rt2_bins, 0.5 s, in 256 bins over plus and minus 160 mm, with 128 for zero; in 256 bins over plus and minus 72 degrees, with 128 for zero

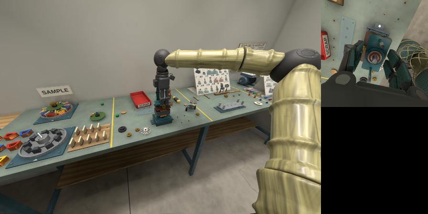R 680 -186 160, 0 0 -100, -100 -6 0, 61. Base. Head -15 33. Camera 136 -24 478, 81 -22 -54, -27 -96 0

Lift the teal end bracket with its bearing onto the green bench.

0 128 128 137 128 128 128 164 128 128 128 128 128
